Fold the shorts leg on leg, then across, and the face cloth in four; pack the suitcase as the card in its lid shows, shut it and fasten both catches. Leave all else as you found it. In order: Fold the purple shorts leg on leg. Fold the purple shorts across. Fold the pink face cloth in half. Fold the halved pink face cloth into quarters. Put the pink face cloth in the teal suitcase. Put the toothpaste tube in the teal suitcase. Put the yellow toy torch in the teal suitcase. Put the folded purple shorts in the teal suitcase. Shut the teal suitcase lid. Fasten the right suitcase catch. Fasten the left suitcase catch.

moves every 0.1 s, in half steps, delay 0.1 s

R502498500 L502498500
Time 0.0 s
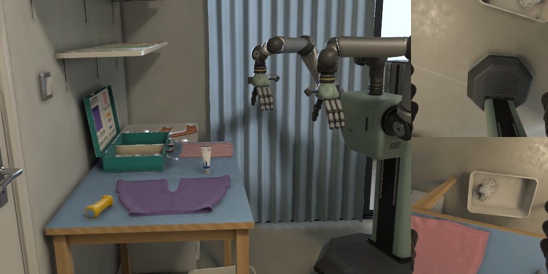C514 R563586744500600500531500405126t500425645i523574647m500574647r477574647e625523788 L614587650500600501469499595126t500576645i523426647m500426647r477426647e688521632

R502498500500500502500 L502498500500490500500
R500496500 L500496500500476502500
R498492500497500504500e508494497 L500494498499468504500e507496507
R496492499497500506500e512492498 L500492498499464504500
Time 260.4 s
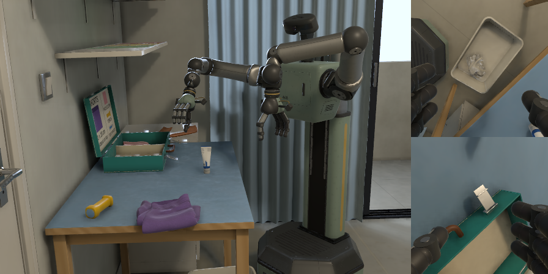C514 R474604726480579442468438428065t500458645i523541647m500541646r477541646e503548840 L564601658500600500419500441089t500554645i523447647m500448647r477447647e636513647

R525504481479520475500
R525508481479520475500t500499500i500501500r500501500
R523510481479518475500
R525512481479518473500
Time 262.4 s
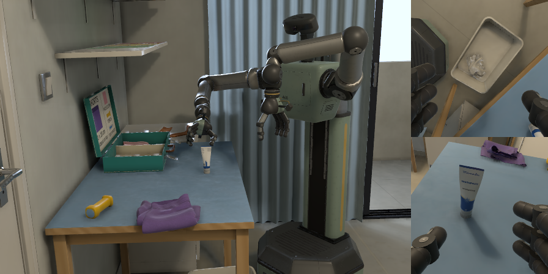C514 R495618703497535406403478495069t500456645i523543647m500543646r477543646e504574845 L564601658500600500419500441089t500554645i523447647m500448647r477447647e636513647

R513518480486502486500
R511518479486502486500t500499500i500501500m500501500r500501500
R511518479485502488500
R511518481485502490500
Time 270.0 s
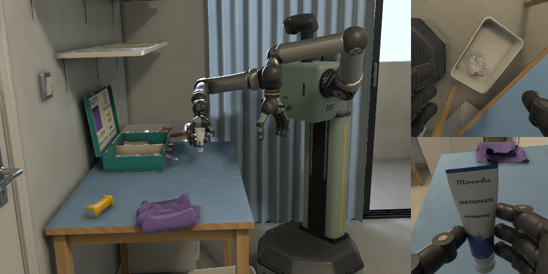C514 R492612689497543410400499503026t500478644i523523646m500522646r477522646e499575829 L564601658500600500419500441089t500554645i523447647m500448647r477447647e636513647

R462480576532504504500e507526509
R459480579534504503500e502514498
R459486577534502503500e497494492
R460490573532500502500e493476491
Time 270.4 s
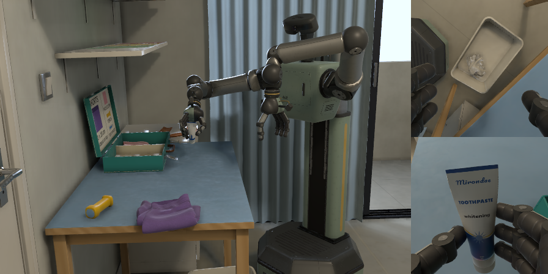C514 R483608707493563422400496506026t500478644i523523646m500522646r477522646e501580834 L564601658500600500419500441089t500554645i523447647m500448647r477447647e636513647

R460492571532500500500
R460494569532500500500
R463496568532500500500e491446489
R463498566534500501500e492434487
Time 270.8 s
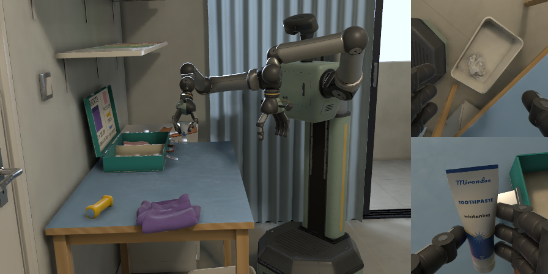C514 R475607723493579439400495505026t500478644i523523646m500522646r477522646e500574833 L563601658500600500419500441089t500554645i523447647m500448647r477447647e636513647

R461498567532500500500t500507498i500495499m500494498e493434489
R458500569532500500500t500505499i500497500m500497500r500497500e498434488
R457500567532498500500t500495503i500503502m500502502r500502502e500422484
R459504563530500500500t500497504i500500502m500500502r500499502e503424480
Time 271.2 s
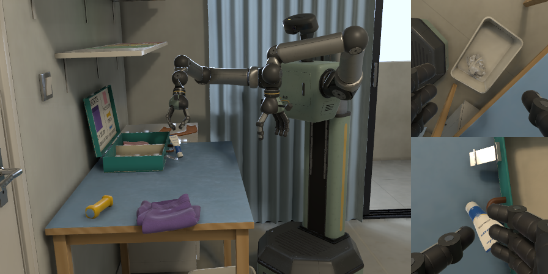C514 R465608740494592462400495503014t500486642i523517645m500518646r477518646e499556832 L564601658500600500419500441089t500554645i523447647m500448647r477447647e636513647

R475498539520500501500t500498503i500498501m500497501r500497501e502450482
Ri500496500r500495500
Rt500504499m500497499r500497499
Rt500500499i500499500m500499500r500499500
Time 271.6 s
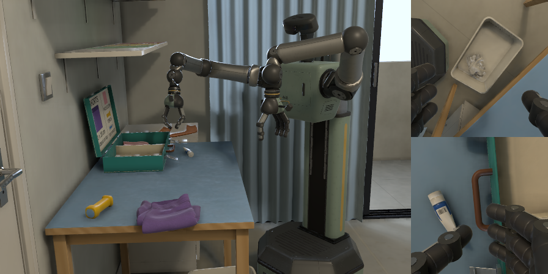C514 R461608745494595470400494502013t500484645i523515646m500515646r477515646e499549830 L564601658500600500419500441089t500554645i523447647m500448647r477447647e636513647

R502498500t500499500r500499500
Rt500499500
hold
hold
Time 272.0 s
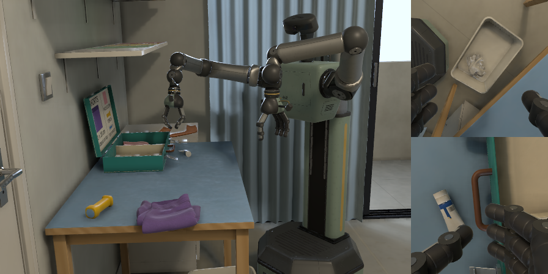C514 R461608745494595470400494502013t500484644i523515647m500515647r477515646e499549830 L563601658500600500419500441089t500554645i523447647m500448647r477447647e636513647

hold
hold
R512498498506494501500t500498500i500502500m500502500r500502500e500486486
R523500495512488502500e501470476
R530500490514486502500t500495500i500504500m500504500r500505500e501464464
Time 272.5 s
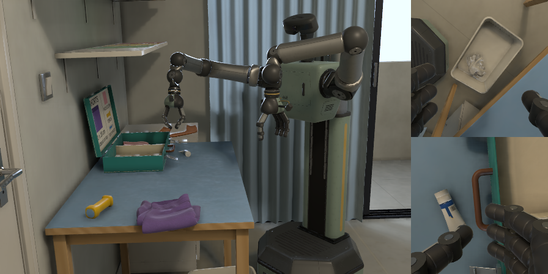C514 R462608745494596471400494501014t500484644i523515647m500515647r477515646e499548829 L563601658500600500419500441089t500554645i523447647m500448647r477447647e636513647

R530502490516484500500t500498500i500502500m500502500r500502500e502464458
R532504490518482500500t500495500i500504500m500504500r500504500e504464456
R531506492518484500500t500498500i500502500m500502500r500502500e504466454
R531510492516484500500t500495500i500505500m500505500r500505500e504474456
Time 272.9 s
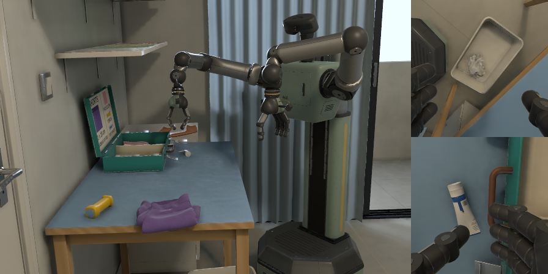C514 R468609743497598482401494488021t500480645i523519647m500519647r477518646e500540822 L564601658500600500419500441089t500554645i523447647m500448647r477447647e636513647

R531512492514484498500t500498500i500502500m500502500r500502500e504478456
R529516494514486498500t500495500i500504500m500504500r500504500e506478458
R525516493512488500500t500498500i500502500m500501500r500502500e507478461
R523520495510490499500t500495500i500505500m500504500r500505500e506486467
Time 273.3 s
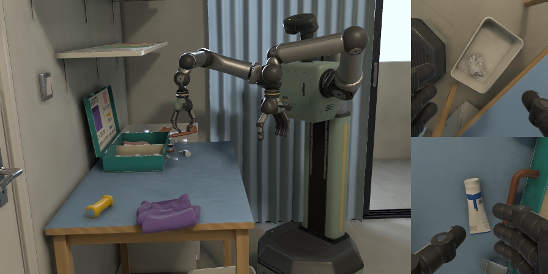C514 R474612741499600494403497476028t500476645i523522647m500523647r477522647e501535814 L564601658500600500419500441089t500554645i523447647m500448647r477447647e636513647

R521522497508492499500t500498500i500502500m500502500r500502500e504492472
R514520500504494499500t500495500i500504500m500505500r500504500e502494482
R512522500t500498500i500501500m500502500r500501500e500500486
R510526501t500495500i500504500m500505500r500504500e501500492
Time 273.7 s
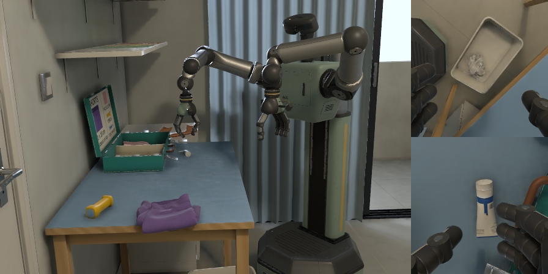C514 R478617740500600500405500470036t500472645i523526647m500526647r477526647e502532809 L564601658500600500419500441089t500554645i523447647m500448647r477447647e636513647

R508532501t500498500i500502500m500501500r500502500e501498492
R506532503t500496500i500505500m500504500r500505500e499504492
R506532503t500499500i500502500m500501500r500502500
R504532503t500496500i500504500m500505500r500504500
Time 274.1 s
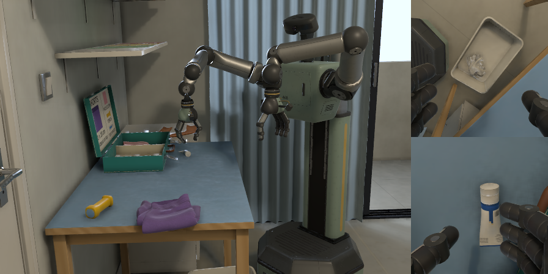C514 R479624740500600500405500470043t500469645i523530647m500529647r477530647e502532808 L564601658500600500419500441089t500554645i523447647m500448647r477447647e636513647

R502526502t500495500i500505500m500505500r500505500
R502514502t500495500
hold
hold
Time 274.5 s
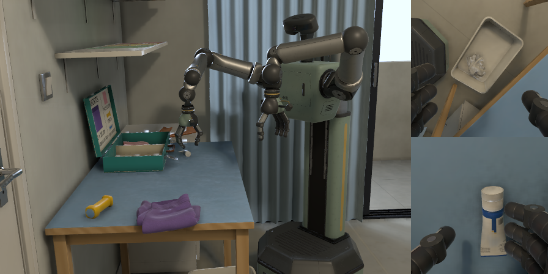C514 R479629741500600500405500470052t500465645i523534647m500534647r477534647e501535808 L563601658500600500419500441089t500554645i523447647m500448647r477447647e636514647

hold
R502504500
R502510502
R502514502
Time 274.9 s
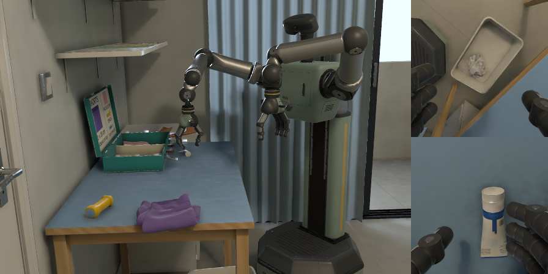C514 R480631741500600499405500470054t500463645i523535647m500535647r477535647e501536808 L564601658500600500419500441089t500554645i523447647m500448647r477447647e636513647

R502514502
R504512503
R506510503
R514508504
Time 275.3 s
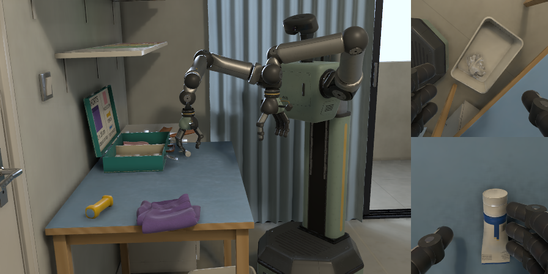C514 R480633741500600500405500470054t500463645i523535647m500535647r477535647e500537808 L564601658500600500419500441089t500554645i523447647m500448647r477447647e636514647

R519508507
R519508507
R517512506
R514510504
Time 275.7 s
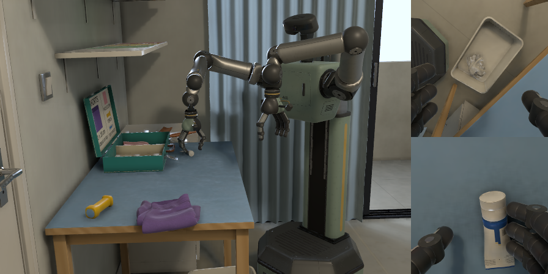C514 R483636742500600499405500470054t500463645i523536647m500535647r477535647e500538810 L564601658500600500419500441089t500554645i523447647m500448647r477447647e636514647

R512510504
R512510504
R508508503
R504502503
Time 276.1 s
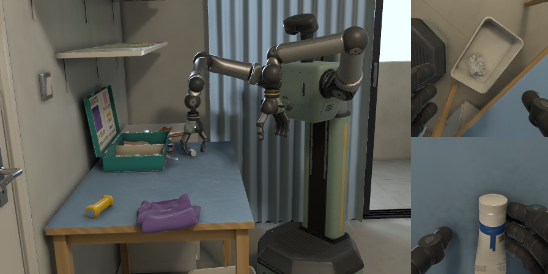C514 R485638742500600500405500470054t500463645i523536647m500535647r477536647e500539810 L564601658500600500419500441089t500554645i523447647m500448647r477447647e636514647

R504500503
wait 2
R500498500t500502500i500498500m500498500r500498500
R498498500502500502500i500499500r500499500
R498498500t500507499i500496499m500496499r500496499
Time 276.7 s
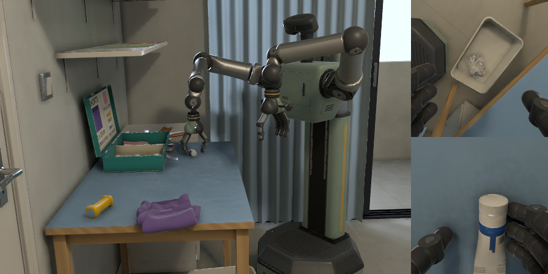C514 R485638742500600499405500470054t500463645i523536647m500535647r477535647e500540810 L564601658500600500419500441089t500554645i523447647m500448647r477447647e636514647

R496498499500500502500t500510498i500495499m500495499r500495499
R496500499t500502500i500497500m500497500r500497500
R498500500500500502500t500502501i500496501m500496501r500496501
R498498500t500502501i500496500m500496500r500496500
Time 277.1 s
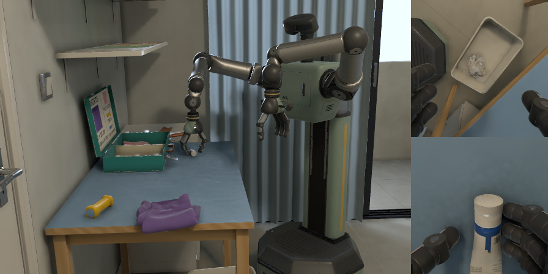C514 R484639742499600500405499470043t500470644i523531646m500531646r477531646e500540810 L564601658500600500419500441089t500554645i523447647m500448647r477447647e636513647

R498498500500500502500t500504501i500495500m500495500r500495500
R498498500t500504500i500495500m500495500r500495500
R498500500500500502500t500504500i500495500m500495500r500496500
R496500499t500505500i500495500m500495500r500495500
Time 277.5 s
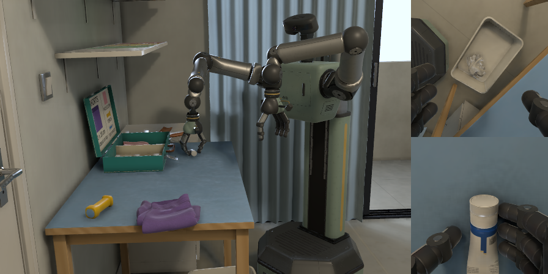C514 R484639742498600500405498470036t500472645i523527646m500526647r477526646e500540809 L564601658500600500419500441089t500554645i523447647m500448647r477447647e636513647

R498500500500500502500t500502500i500499500m500499500r500499500
R500498500t500507498i500497499m500496499r500497499
Rt500512496i500494498m500493498r500494498
Rt500515495i500493498m500492498r500492498
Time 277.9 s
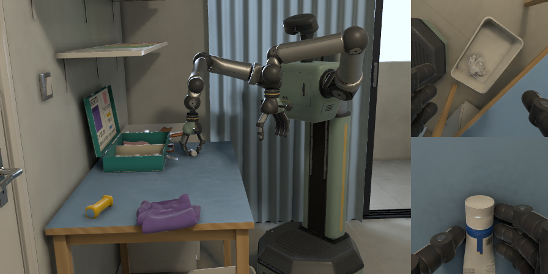C514 R483639742496600500405497470028t500476645i523523646m500522647r477523646e500540809 L564601658500600500419500441089t500554645i523447647m500448647r477447647e636514647

Rt500513496m500492498
Ri500493499
Rm500492498
hold
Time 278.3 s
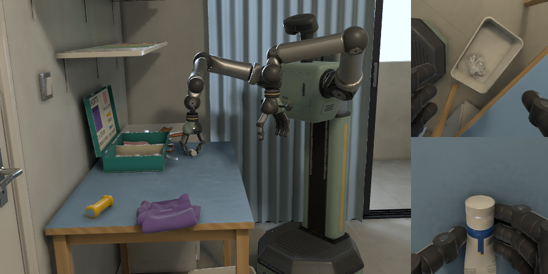C514 R483639742496600500405497470025t500479644i523521646m500521646r477521646e500540809 L564601658500600500419500441089t500554645i523447647m500448647r477447647e636514647

hold
R502490500
R502484500e503490496
R502478500e504484497
R502476502
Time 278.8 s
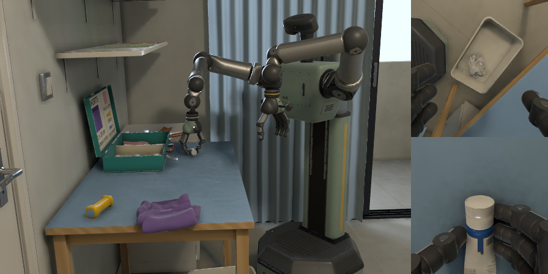C514 R483637742497600500405497470025t500479644i523521646m500521646r477521646e500539809 L564601658500600500419500441089t500554645i523447647m500448647r477447647e636513647

R502476502
R500480502
R500488500
hold
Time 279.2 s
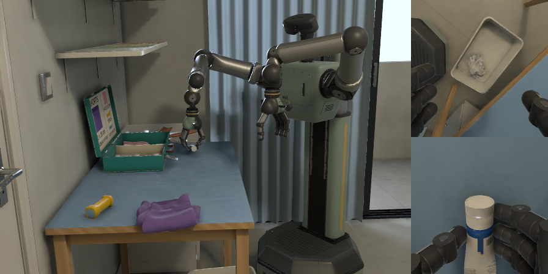C514 R483633742496600500405497470025t500479644i523521646m500521646r477521646e501536810 L564601658500600500419500441089t500554645i523447647m500448647r477447647e636513647

hold
R501490504500492502500
R499484506500486502500
R499480506502482502500
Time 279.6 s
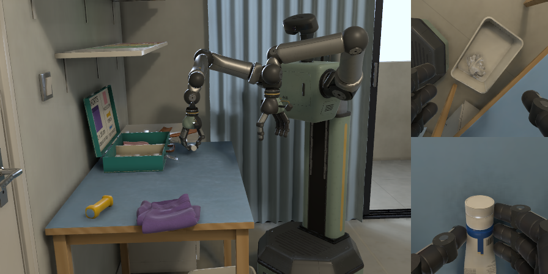C514 R483632742496600500405496468025t500479644i523521646m500521646r477521646e501536810 L563601658500600500419500441089t500554645i523447647m500448647r477447647e636513647

R499480506502480502500
R497480506501478504500
R497480508501478504500
R497478508502476502500
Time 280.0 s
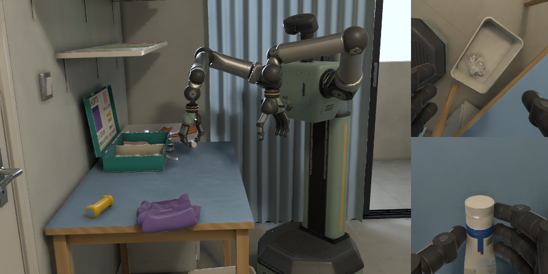C514 R482628743494600500411495454025t500479644i523521646m500521646r477521646e502533811 L564601658500600500419500441089t500554645i523447647m500448647r477447647e636513647

R497478510502474502500
R495480509501474504500e505486505
R495480509501474504500e507482505
R495482509502474502500
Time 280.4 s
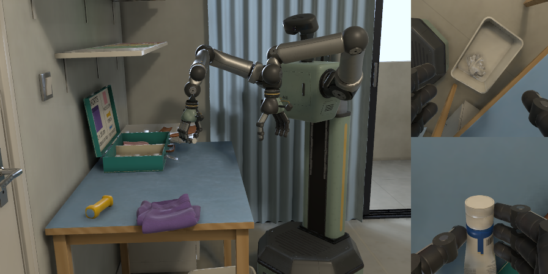C514 R481624745492600500422493438025t500479644i523521646m500521646r477521646e503530813 L564601658500600500419500441089t500554645i523447647m500448647r477447647e636513647

R494486511504472503500
R492488513504470503500
R492490513504468503500
R490490513504468503500
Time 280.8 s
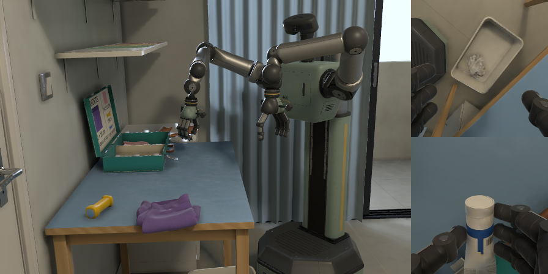C514 R479621747490599500439494421025t500479644i523521646m500521646r477521646e504527816 L564601658500600500419500441089t500554645i523447647m500448647r477447647e636513647

R488492513503468504500
R488492515503468504500
R488492517504468503500e505490507
R483492518504466503500e505490507
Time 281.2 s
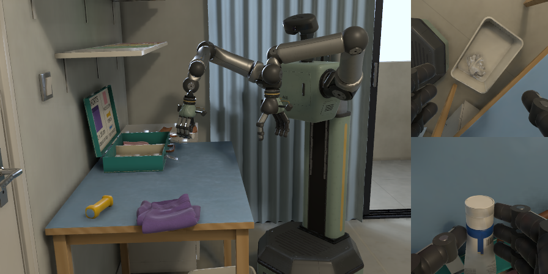C514 R476620750487599500458495409025t500479644i523521646m500521646r477521646e505526817 L564601658500600500419500441089t500554645i523447647m500448647r477447647e636513647

R483492518506464503500e503492506
R483492518506466503500e503496506
R481492518506466503500e503496506
R481494520506464503500e503496506
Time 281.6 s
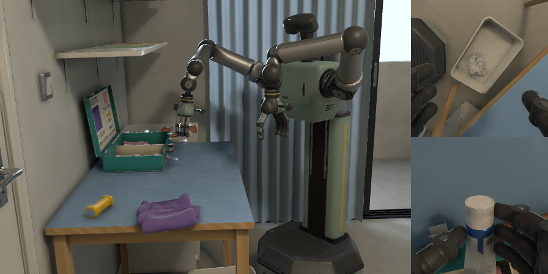C514 R472618753485599500483498401025t500479644i523521646m500521646r477521646e506524820 L564601658500600500419500441089t500554645i523447647m500448647r477447647e636513647

R479494519506464503500e503494506
R480494517506464503500
R481496518506466503500
R488498511504478503500e495510505
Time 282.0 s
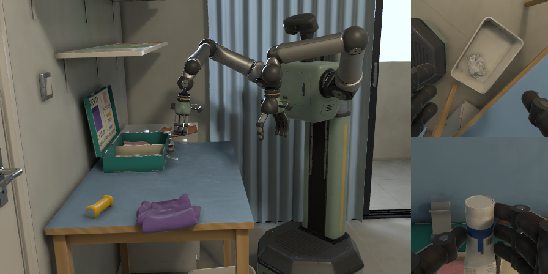C514 R467617758484599500514502401025t500479644i523521646m500521646r477521646e507523823 L564601658500600500419500441089t500554645i523447647m500448647r477447647e636513647

R497498504e496510501
R502498500500500500500e499502496
hold
R500496502500498500500
